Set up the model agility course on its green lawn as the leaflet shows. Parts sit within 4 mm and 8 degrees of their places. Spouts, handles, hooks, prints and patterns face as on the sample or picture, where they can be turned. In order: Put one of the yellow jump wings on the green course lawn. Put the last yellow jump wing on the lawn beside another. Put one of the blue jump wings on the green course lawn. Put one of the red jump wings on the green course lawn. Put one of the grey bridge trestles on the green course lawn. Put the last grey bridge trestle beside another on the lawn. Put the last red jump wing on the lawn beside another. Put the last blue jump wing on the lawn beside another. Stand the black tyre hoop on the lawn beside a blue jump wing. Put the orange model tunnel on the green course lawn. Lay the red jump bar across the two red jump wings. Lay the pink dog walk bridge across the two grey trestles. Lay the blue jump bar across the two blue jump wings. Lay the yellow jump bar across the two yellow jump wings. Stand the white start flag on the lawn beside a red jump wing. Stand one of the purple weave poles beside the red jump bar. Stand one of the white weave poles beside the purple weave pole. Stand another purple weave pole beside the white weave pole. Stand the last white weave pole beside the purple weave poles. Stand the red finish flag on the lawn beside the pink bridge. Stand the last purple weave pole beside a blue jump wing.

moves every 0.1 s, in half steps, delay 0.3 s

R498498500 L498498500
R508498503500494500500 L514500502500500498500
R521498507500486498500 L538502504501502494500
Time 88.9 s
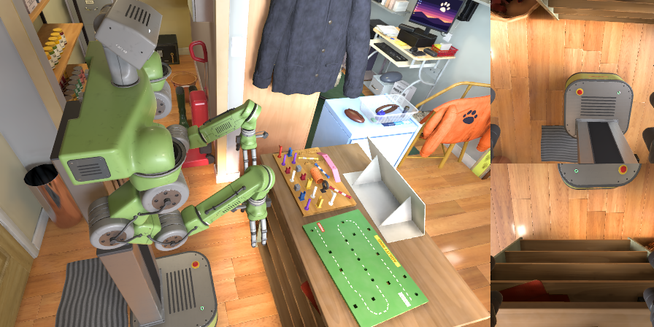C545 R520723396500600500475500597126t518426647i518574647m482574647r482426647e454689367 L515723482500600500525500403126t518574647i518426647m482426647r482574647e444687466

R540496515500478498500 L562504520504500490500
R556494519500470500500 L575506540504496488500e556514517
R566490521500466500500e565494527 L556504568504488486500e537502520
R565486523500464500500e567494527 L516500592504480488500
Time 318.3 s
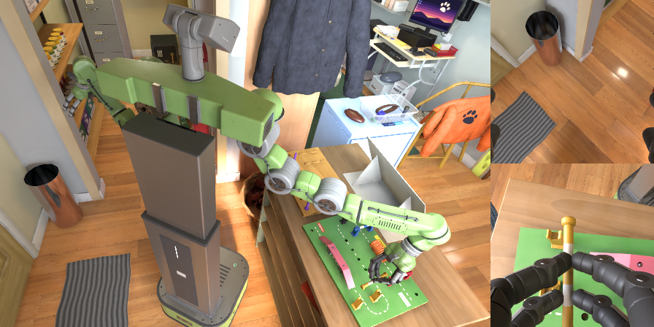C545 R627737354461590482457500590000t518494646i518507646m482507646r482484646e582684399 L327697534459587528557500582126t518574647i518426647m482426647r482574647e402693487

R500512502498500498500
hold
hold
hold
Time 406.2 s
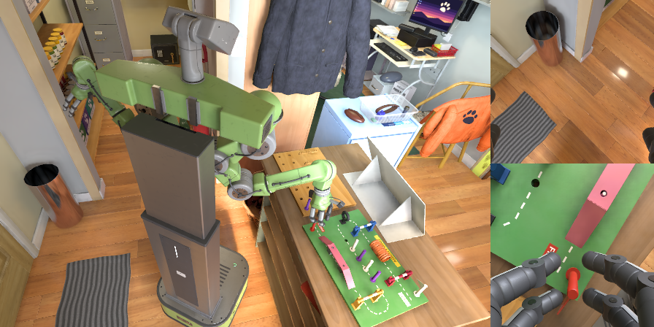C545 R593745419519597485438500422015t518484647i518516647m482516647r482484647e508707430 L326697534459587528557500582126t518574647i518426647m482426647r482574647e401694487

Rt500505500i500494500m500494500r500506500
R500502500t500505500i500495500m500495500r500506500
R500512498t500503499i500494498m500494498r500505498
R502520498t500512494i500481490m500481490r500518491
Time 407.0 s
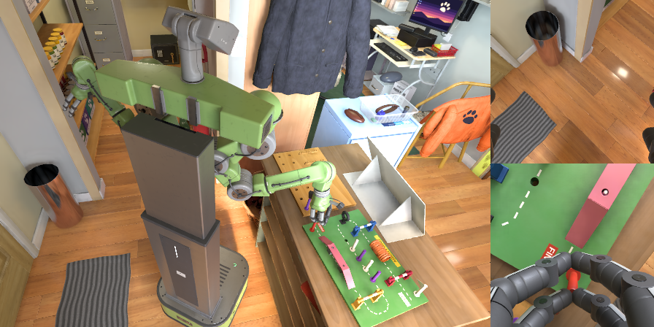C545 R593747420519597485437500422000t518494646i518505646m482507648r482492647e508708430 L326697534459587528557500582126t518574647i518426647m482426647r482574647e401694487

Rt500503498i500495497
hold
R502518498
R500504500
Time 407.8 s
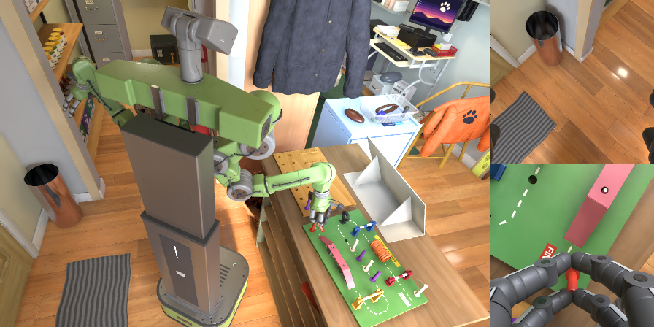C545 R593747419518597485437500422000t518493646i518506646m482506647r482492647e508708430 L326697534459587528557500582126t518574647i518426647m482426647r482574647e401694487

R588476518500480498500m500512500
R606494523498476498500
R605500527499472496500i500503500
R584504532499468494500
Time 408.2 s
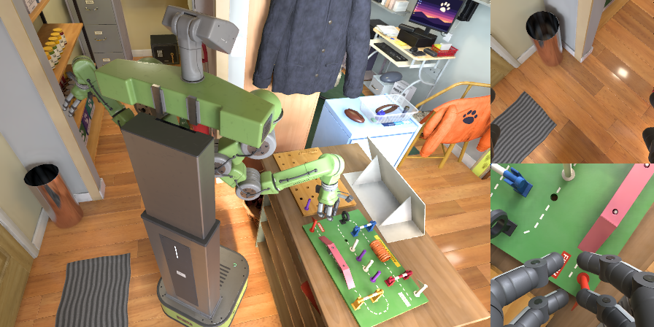C545 R601737421520597486443500418015t518483646i518515646m482513646r482486646e516706430 L326697534459587528557500582126t518574647i518426647m482426647r482574647e401694487

R559506536499464494500
R541506537499462494500t500501500i500499500
R532504538499462494500
R530506537499462494500
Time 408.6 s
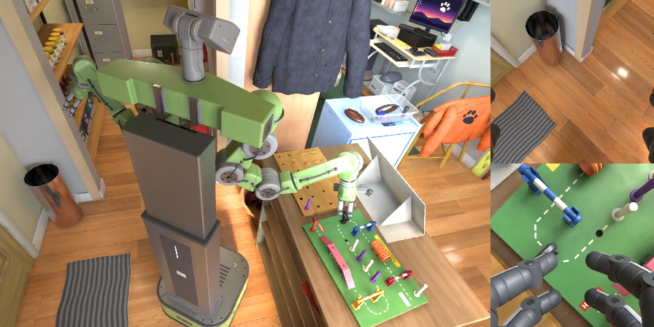C545 R621737428525596489461500408023t518480646i518520646m482519646r482482647e533706430 L327697534459587528557500582126t518574647i518426647m482426647r482574647e401694487

R532506538501462494500
R533506536501462494500
R531506535501462494500
R521506534501462494500
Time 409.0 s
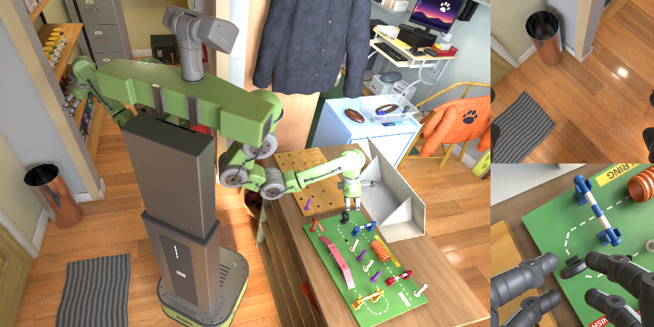C545 R628738436530595496488499401021t518481646i518519646m482519646r482482647e537707431 L326697534459587528557500582126t518574647i518426647m482426647r482574647e401694487

R511506532501464494500
R503504529503464492500
R502504527503462494500
R498506526503462494500
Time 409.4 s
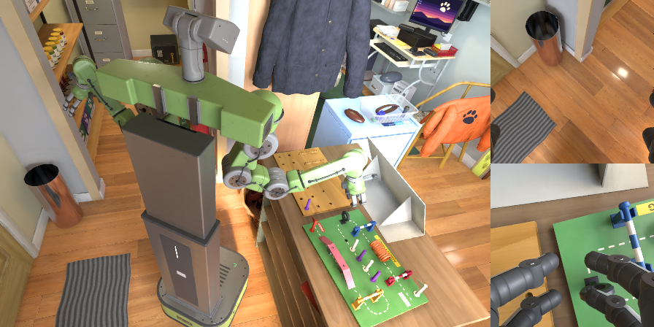C545 R634740444533594505515500401021t518481646i518519646m482519646r482482647e541707432 L327697534459587528557500582126t518574647i518426647m482426647r482574647e401694487

R494506525503464494500
R482506523503464496500
R466504521503464496500
R433502512503472496500
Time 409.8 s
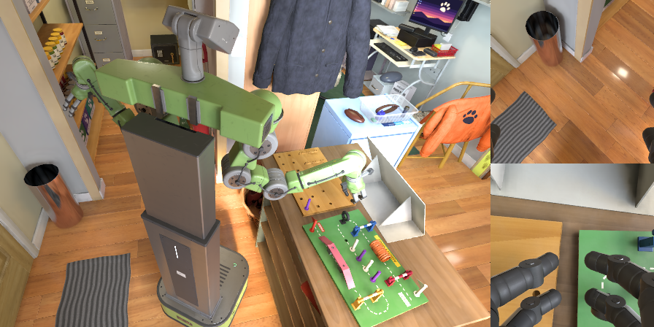C545 R634741450535593515541500409021t518481646i518519646m482519646r482482647e540708432 L326697534459587528557500582126t518574647i518426647m482426647r482574647e401694487

R404504503502480498500
R389502498502484498500
R385502496502486500500
R387502496502486500500
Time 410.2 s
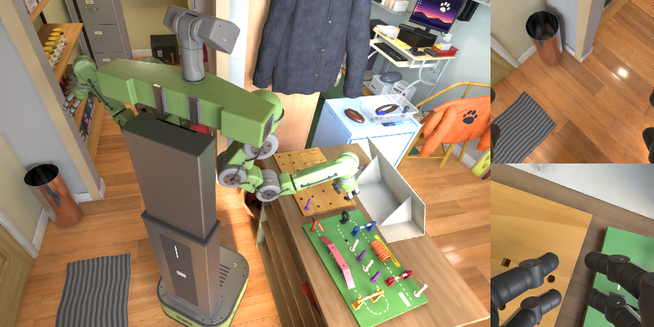C545 R624742454533591524560500420021t518481646i518519646m482519646r482482647e533709431 L327697534459587528557500582126t518574647i518426647m482426647r482574647e401694487

R395506497502486500500
R423520498500490500500
R454534499500494502500
R480528499
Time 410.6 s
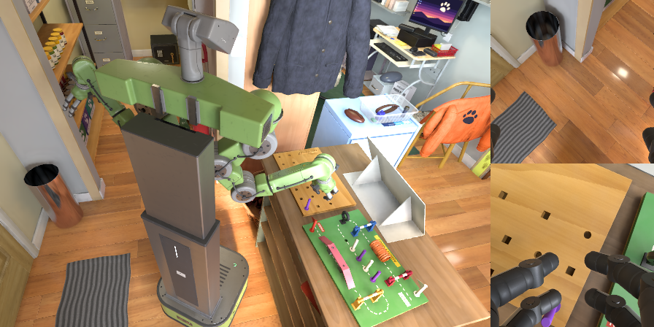C545 R600742454531590529569499427021t518481646i518519646m482519646r482482647e511710429 L326697534459587528557500582126t518574647i518426647m482426647r482574647e401694487

hold
hold
hold
R502512500
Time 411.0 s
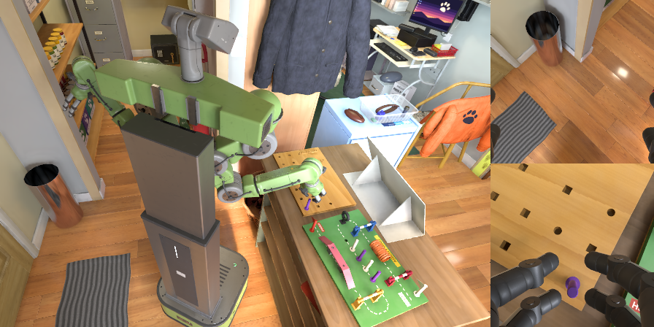C545 R591747454530591530572500430021t518481646i518519646m482519646r482482647e498709428 L326697534459587528557500582126t518574647i518426647m482426647r482574647e401694487

R504524503
R504530503
R502526500
R502516498502500500500
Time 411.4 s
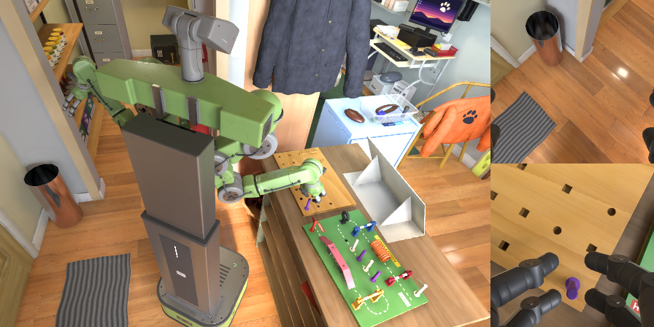C545 R591748454530591530571500430021t518481646i518519646m482519646r482482647e498709428 L326697534459587528557500582126t518574647i518426647m482426647r482574647e401694487

hold
hold
Rt500502500i500498500m500498500r500503500
Rt500504500i500495500m500495500r500505500
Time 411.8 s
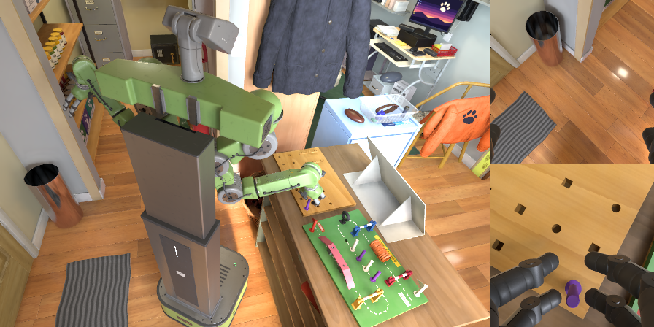C545 R591753454529591531571501430021t518481646i518519646m482519646r482482647e498711427 L326697534459587528557500582126t518574647i518426647m482426647r482574647e401694487

Rr500505500
Rt500504500i500495500m500495500r500505500
Rt500504500i500495500m500495500r500505500
Rt500504500i500495500m500495500r500505500
Rt500504501i500495500m500501500r500501500
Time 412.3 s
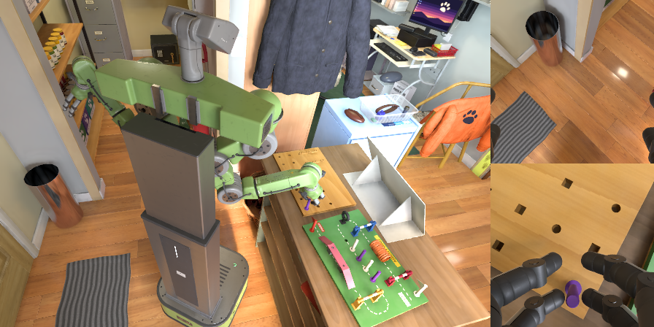C545 R591753454529590531571501430014t518485646i518515646m482515646r482486647e498711428 L326697534459587528557500582126t518574647i518426647m482426647r482574647e401694487

Rt500504500i500495500m500501499r500500499
Rt500505500i500495500m500500499
Rt500501500i500499500m500498500r500503499
Rt500503498i500495497m500493497r500508497
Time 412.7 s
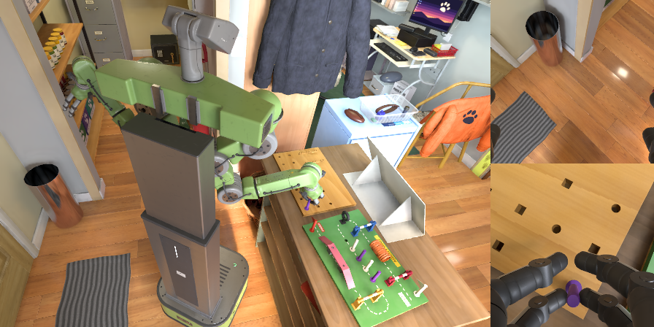C545 R591753454529590531571501430004t518490646i518509647m482513647r482488648e498711428 L326697534459587528557500582126t518574647i518426647m482426647r482574647e401694487

Rt500506497i500490495m500488496r500513495
Rt500508496i500488494m500486494r500515494
Rt500502499i500497498m500495498r500506498
Ri500498499
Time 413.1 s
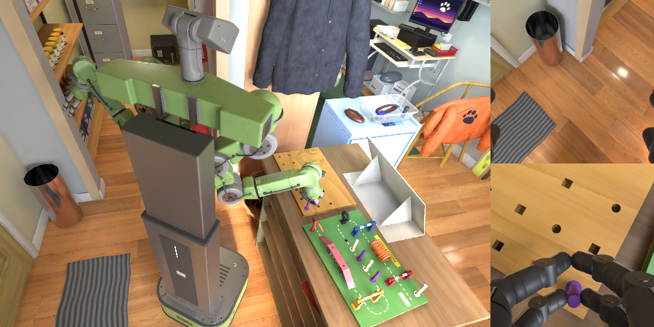C545 R591753454529590531571501430000t518493646i518506646m482513647r482489647e498711428 L326697534459587528557500582126t518574647i518426647m482426647r482574647e401694487

R500498498
R502480498
R507462493500502500500m500494498
R525460472500514500500
R543468446500526500500
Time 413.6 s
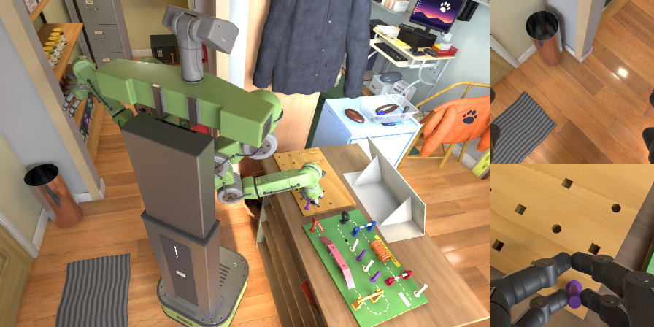C545 R591753454529590531571501430000t518493646i518506646m482514646r482490647e498711428 L326697534459587528557500582126t518574647i518426647m482426647r482574647e401694487

R560480431500532502500
R567490422500536502500
R570494418498538500500
R568496418498538500500
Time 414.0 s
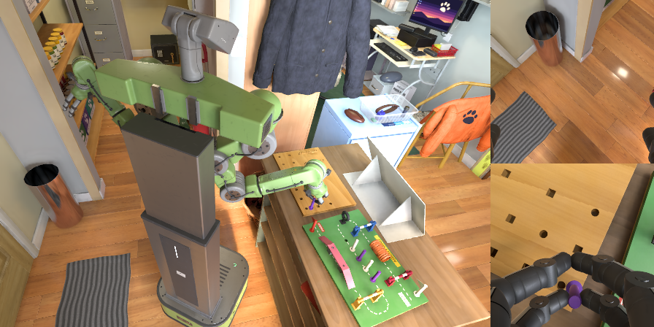C545 R596745449533590528565500424000t518493646i518506646m482514646r482490647e502710429 L326697534459587528557500582126t518574647i518426647m482426647r482574647e401694487

R568496418498538500500
R568496418498540500500
R570496418498540498500
R567498424498536498500
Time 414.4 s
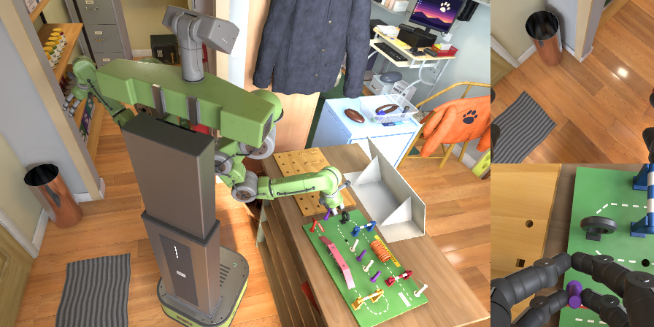C545 R610744432538591519543501410000t518493646i518506646m482514646r482490647e514711430 L326697534459587528557500582126t518574647i518426647m482426647r482574647e401694487

R550514443498528500500
R530528464498518500500
R513524484
hold
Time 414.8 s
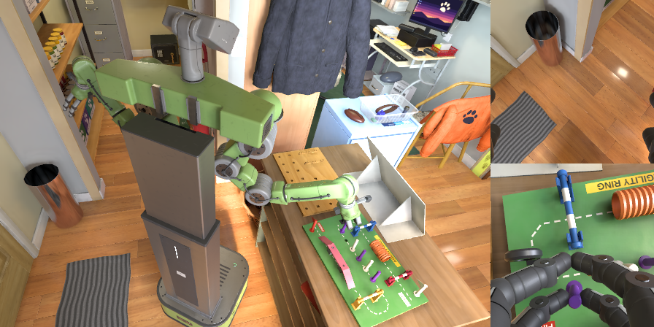C545 R625743415542591508517501401000t518493646i518506646m482514646r482490647e528712428 L326697534459587528557500582126t518574647i518426647m482426647r482574647e401694487

hold
hold
hold
hold
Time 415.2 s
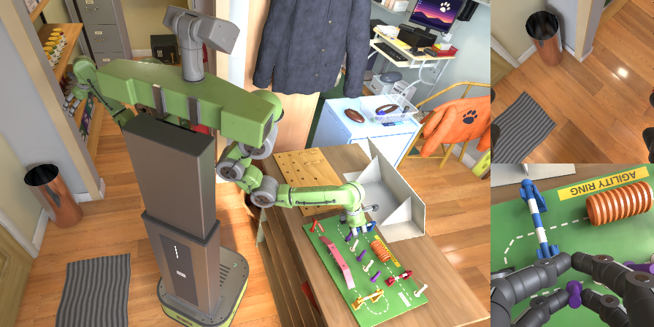C545 R629747410542591504509500400000t518493646i518506646m482514646r482490647e531713427 L327697534459587528557500582126t518574647i518426647m482426647r482574647e401694487

R500502500
hold
R500502500
hold
R500500500
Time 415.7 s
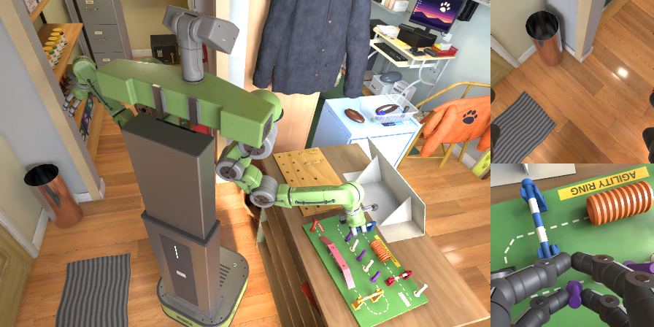C545 R628747410542591503509500400000t518493646i518506646m482514646r482490647e531713427 L326697534459587528557500582126t518574647i518426647m482426647r482574647e401694487

hold
R502502502
R505506507
R507512507
R503518505
R502516500
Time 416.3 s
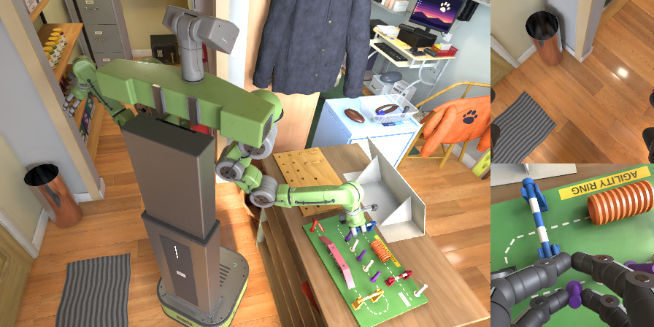C545 R629747411542591503509500400000t518493646i518506646m482514646r482490647e531713427 L326697534459587528557500582126t518574647i518426647m482426647r482574647e401694487

hold
hold
hold
Rt500501499i500498499m500495498r500504498
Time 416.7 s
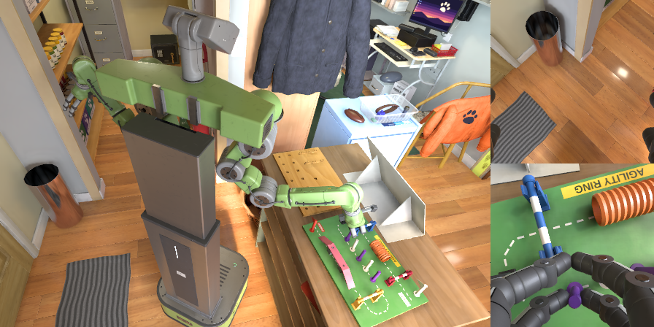C545 R630750412542591503509500400000t518493646i518506646m482514646r482490647e531714427 L326697534459587528557500582126t518574647i518426647m482426647r482574647e401694487

R500502500t500496500i500503500m500498499r500500499
Rt500492501i500509501m500502500r500495500
Rt500491501i500511501m500504500r500494500
Rr500494501
Rr500497500
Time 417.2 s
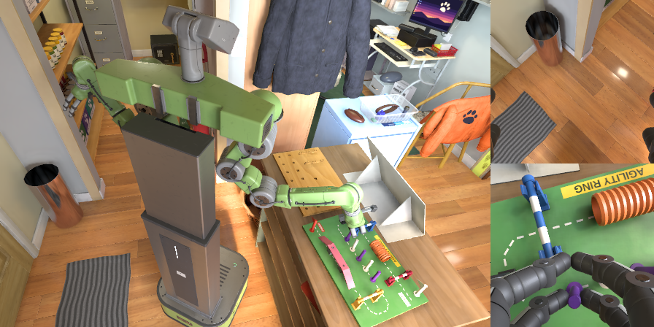C545 R629750412542591503509500400000t518492646i518507646m482513646r482489646e531714427 L326697534459587528557500582126t518574647i518426647m482426647r482574647e401694487

hold
hold
R500494498
R498484498
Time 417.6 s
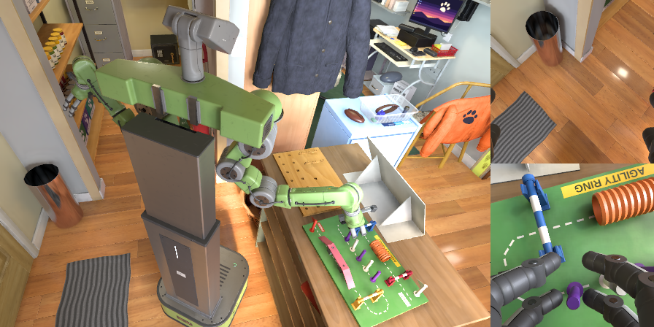C545 R629750412542591503509500400018t518483647i518517647m482517646r482483647e531714427 L326697534459587528557500582126t518574647i518426647m482426647r482574647e401694487

R499478496
R498476498
R498482498
R498492498
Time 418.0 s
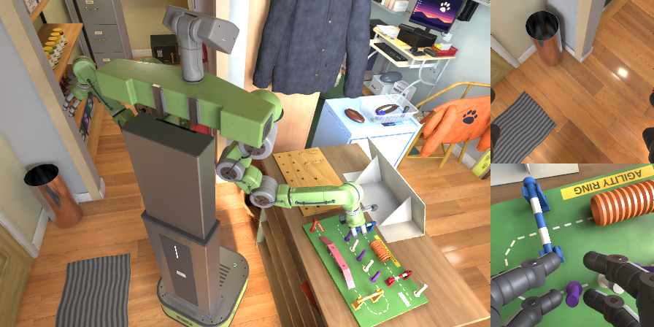C545 R629748412542591503509500400019t518483647i518517647m482517646r482483646e531713427 L326697534459587528557500582126t518574647i518426647m482426647r482574647e401694487

R500498498
hold
Rt500505500i500495500m500496500r500504500
hold
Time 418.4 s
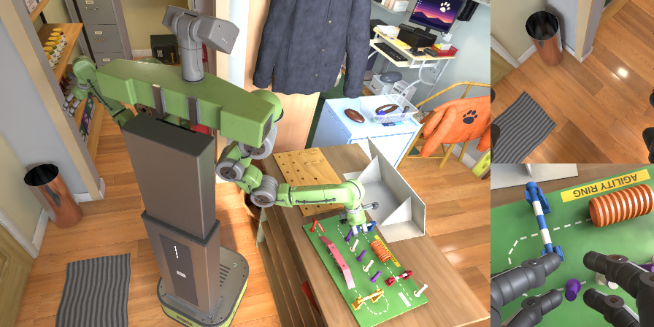C545 R629745411542591503509500400019t518483647i518517647m482517646r482483646e531712427 L326697534459587528557500582126t518574647i518426647m482426647r482574647e401694487

Rt500505500i500495500m500496500r500504500
Rt500505500i500494500m500496500r500505500
Rt500505500i500494500m500496500
Rt500505500i500494500m500496500r500505500
Rt500505500i500494500m500496500r500505500
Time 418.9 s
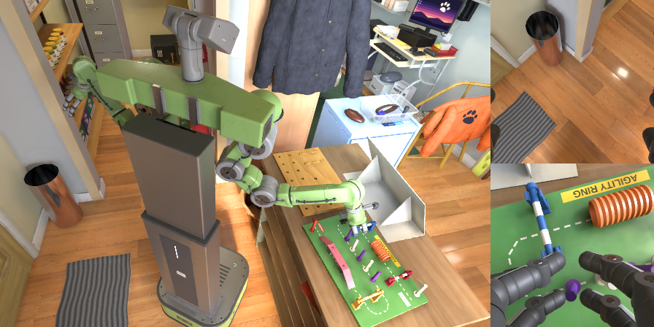C545 R629745411542591503509500400009t518488647i518513647m482514646r482486646e532712427 L326697534459587528557500582126t518574647i518426647m482426647r482574647e401694487

Rm500496500r500505500
R500506500i500497499m500496500r500504500
R502514500t500503499i500495498m500499500r500502499
R502522498t500506497i500491496m500495497r500505497
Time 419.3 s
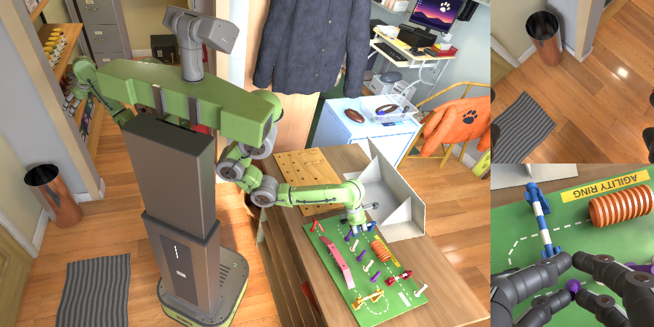C545 R629745411542591503509500400000t518493647i518507647m482509646r482492647e532712427 L326697534459587528557500582126t518574647i518426647m482426647r482574647e401694487

R502528498
R500526500m500495498
Rt500505498
R500518500t500504498i500493497
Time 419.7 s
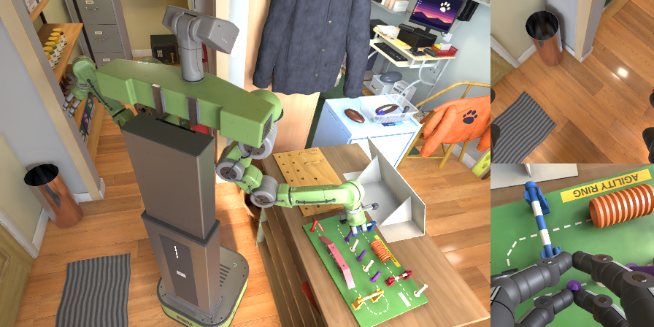C545 R629747411542590503509500400000t518494647i518507648m482508647r482493647e531713427 L326697534459587528557500582126t518574647i518426647m482426647r482574647e401694487

hold
hold
R502496500502500502500t500504498
R504474501t500503498i500494497m500496499r500505499
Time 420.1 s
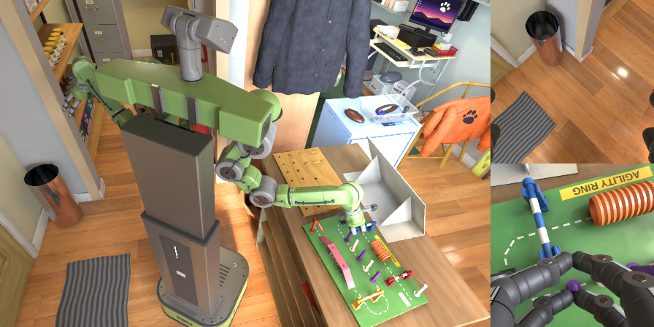C545 R629748411543590503509499400000t518494647i518506648m482508646r482493646e531713427 L326697534459587528557500582126t518574647i518426647m482426647r482574647e401694487

R509442495t500487504i500511503m500511504r500489504
R514420488t500457507i500545506m500542507r500457507
R524414477t500442501i500565500m500559501r500439501
R536418465t500450495i500555495m500552496r500446496
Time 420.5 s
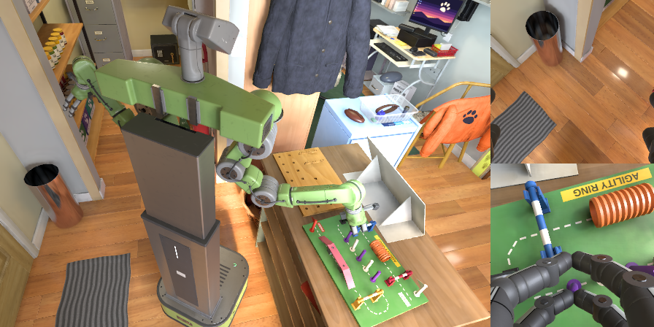C545 R630745411542591504509500400000t518493647i518506647m482508646r482494646e532713427 L327697534459587528557500582126t518574647i518426647m482426647r482574647e401694487

R545422457t500471493
R550426455t500487496i500511496m500513496r500487496
R552426456
R550426455t500499499
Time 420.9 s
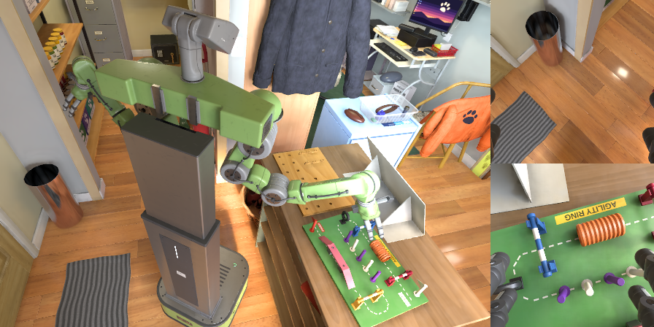C545 R635728406542591504509500400120t518432649i518568649m482566649r482433649e541706424 L326697534459587528557500582126t518574647i518426647m482426647r482574647e401694487

R548424455500498498500
R545428457t500501500
R536442465
R526458474
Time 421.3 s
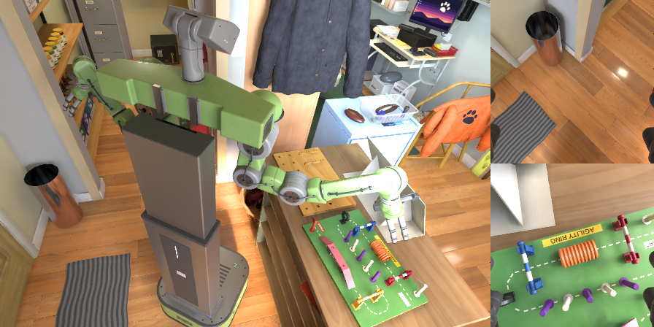C545 R646712397541591504509500400126t518425646i518574647m482573647r482426647e556695417 L327697534459587528557500582126t518574647i518426647m482426647r482574647e401694487

R514478488
R505490497
hold
hold
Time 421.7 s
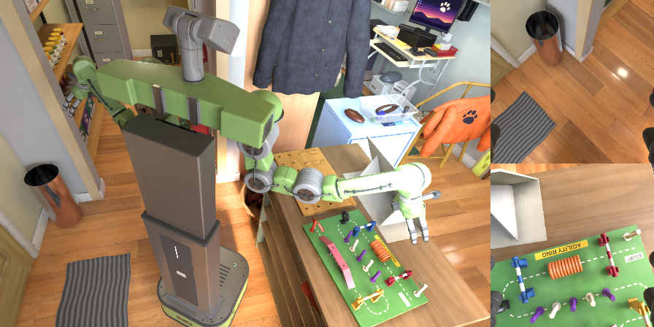C545 R653701390542591505510501400126t518426646i518574647m482574647r482426647e565685412 L327697534459587528557500582126t518574647i518426647m482426647r482574647e401694487

hold
R498500500
hold
hold
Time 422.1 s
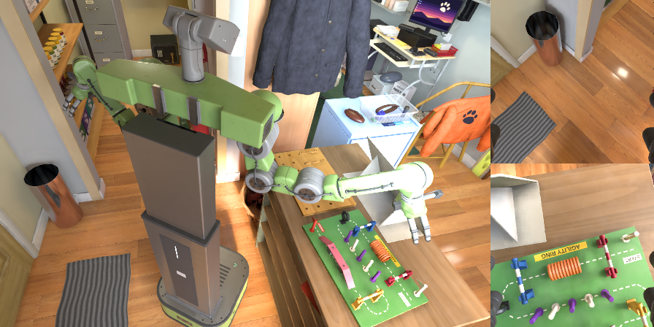C545 R654701390542591504510500400126t518426646i518574647m482574647r482426647e566684411 L327697534459587528557500582126t518574647i518426647m482426647r482574647e401694487

hold
hold
hold
hold
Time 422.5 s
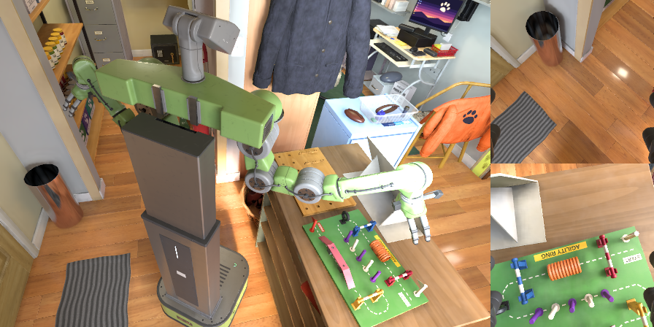C545 R653701390542591504510500400126t518426646i518574647m482574647r482426647e566684411 L327697534459587528557500582126t518574647i518426647m482426647r482574647e401694487

hold
hold
hold
hold
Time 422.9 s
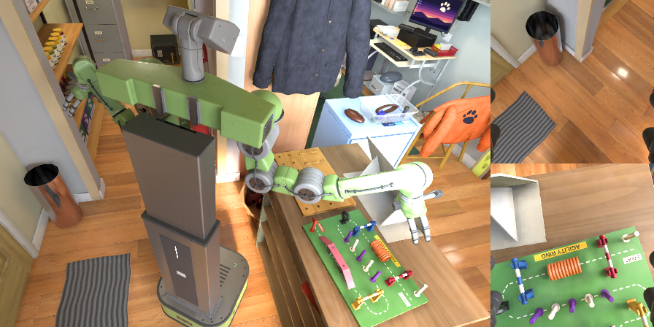C545 R653701390542591504510500400126t518426646i518574647m482574647r482426647e566684411 L327697534459587528557500582126t518574647i518426647m482426647r482574647e401694487

done
